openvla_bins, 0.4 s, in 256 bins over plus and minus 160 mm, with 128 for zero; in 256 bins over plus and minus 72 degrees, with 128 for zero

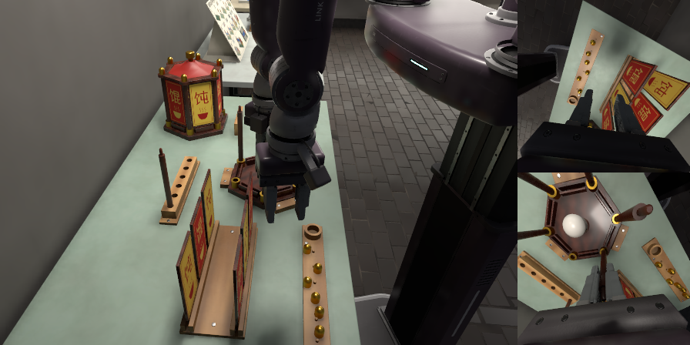R 17 -45 884, -2 81 59, 82 35 -45, 13. L 43 64 616, -2 81 59, -99 8 -14, 40. Base. Camera 646, 1 -81 -59

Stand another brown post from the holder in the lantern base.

128 128 129 128 128 128 70 128 128 128 128 128 128 108 128 128 128
